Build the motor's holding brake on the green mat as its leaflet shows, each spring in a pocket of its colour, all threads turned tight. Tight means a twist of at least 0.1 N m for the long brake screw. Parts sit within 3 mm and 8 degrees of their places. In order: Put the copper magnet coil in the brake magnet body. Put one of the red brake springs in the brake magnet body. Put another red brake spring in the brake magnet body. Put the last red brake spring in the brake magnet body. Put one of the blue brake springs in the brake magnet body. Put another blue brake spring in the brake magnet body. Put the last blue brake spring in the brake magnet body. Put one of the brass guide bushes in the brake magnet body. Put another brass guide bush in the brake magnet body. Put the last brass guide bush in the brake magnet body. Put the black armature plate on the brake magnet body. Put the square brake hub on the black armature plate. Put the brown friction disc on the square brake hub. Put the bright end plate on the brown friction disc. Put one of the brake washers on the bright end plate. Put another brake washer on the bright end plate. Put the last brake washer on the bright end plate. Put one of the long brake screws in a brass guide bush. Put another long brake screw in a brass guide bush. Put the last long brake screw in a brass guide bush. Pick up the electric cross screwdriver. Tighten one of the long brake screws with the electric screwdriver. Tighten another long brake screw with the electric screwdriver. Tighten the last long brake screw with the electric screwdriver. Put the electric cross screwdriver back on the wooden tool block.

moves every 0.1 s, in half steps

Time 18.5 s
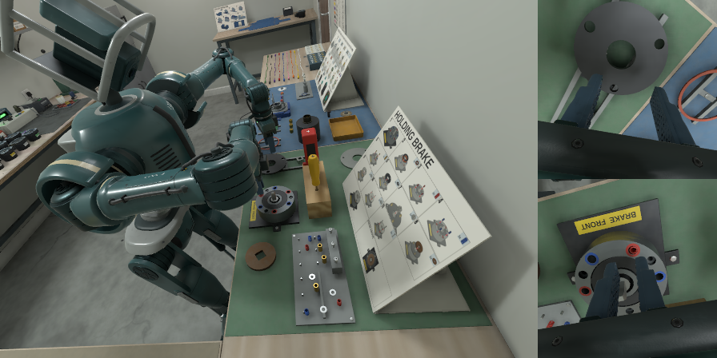C540 R466637402501600499504501600019e468563330 L472639461500600500470500595053e439572528

R544494426
R549510415e477498423
R553516412
R555516411
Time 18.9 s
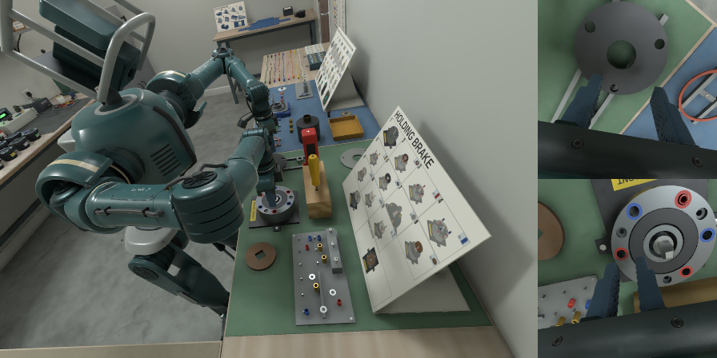C540 R476638385500600500504500600019e463562314 L472639461500600500470500595053e439571528

R553516410
R553516410
R552516414
R546512426
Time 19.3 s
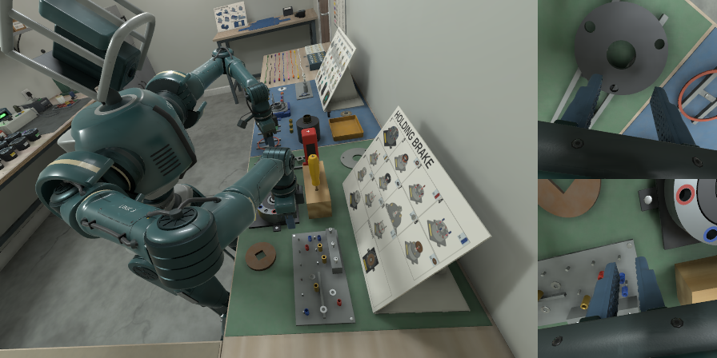C540 R488641365500600499504501600019e456565301 L472639461500600500470500595053e439571528

R537510440
R526508459
R516504475
R508502488
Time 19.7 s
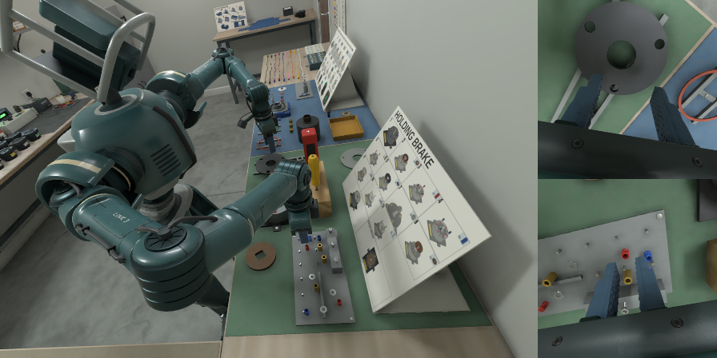C540 R494643356500600500503501600019e454567296 L472639461500600500470500595053e439571528

hold
hold
hold
R499510502
R499522502
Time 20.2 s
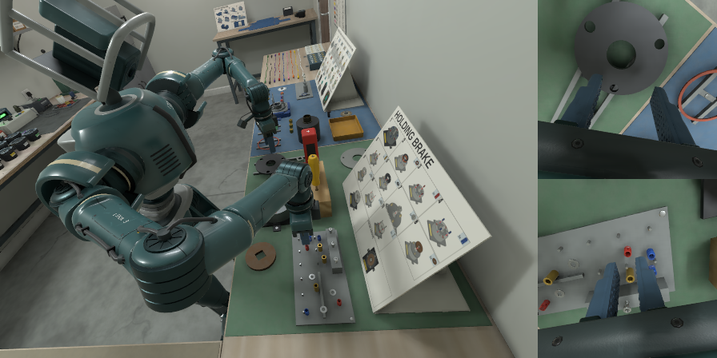C540 R494644355500600499504501600019e454567296 L472639461500600500470500595053e439571528

R500536500
R500542500498500499500e507516508
R500534500e506508507
R499522502
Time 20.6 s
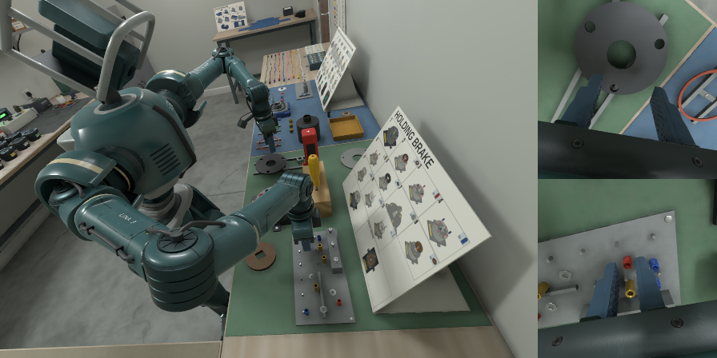C540 R494651355500600498504502600019e455570298 L472639461500600500470500595053e439571528

R500510500
hold
hold
hold
R500500500500500500481
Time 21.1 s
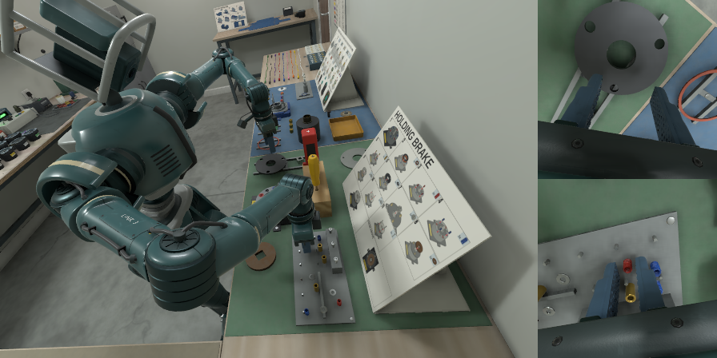C540 R494653355500600498504502600019e455571298 L472639461500600500470500595053e439572528

hold
hold
hold
hold
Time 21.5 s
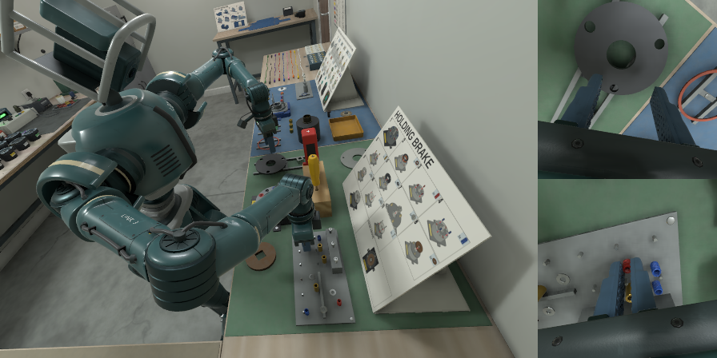C540 R494653355500600498504502600009e455571298 L472639461500600500470500595053e439572528

R500494500
R500488500
R500474500
R498462504
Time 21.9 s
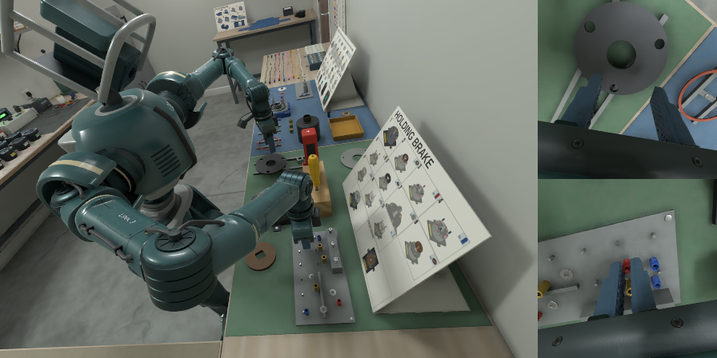C540 R494649355501600498504502600009e454569297 L472639461500600500470500595053e439572528

R496452518
R489452537
R481466568
R472484593
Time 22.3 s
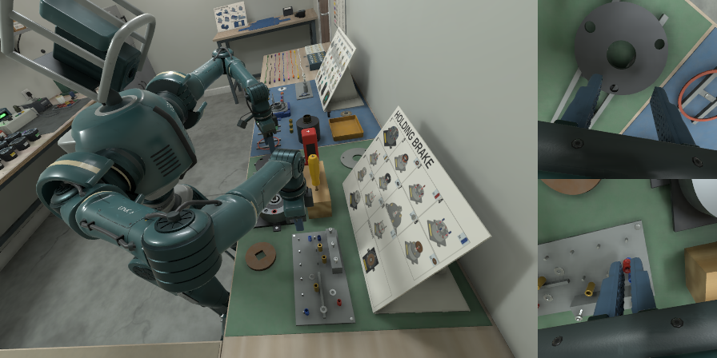C540 R491640366501600498504502600009e457565301 L472639461500600500470500595053e439572528

R470494605
R474496607e538494578
R482498609
R492496607
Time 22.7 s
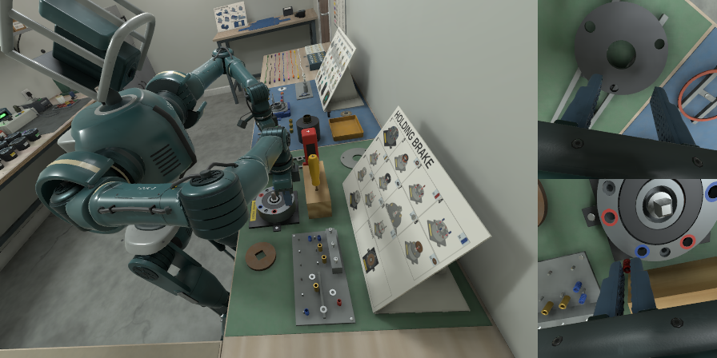C540 R486639390500600498504502600009e465564319 L472639461500600500470500595053e439571528

R500496595
R503498579503500499500
R503504550
R502510523
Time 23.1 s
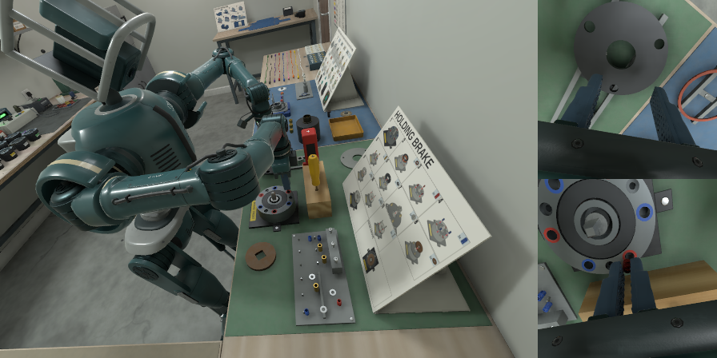C540 R486640404501600499504501600009e468566333 L472639461500600500470500595053e439571528

R501508507
hold
hold
R500506500
R498510499
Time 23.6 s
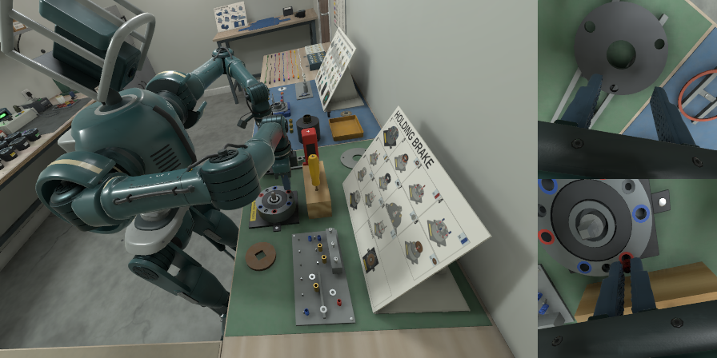C540 R486641405501600499504501600009e469567334 L472639461500600500470500595053e439571528

R498512499
R501508498
R501504498
hold
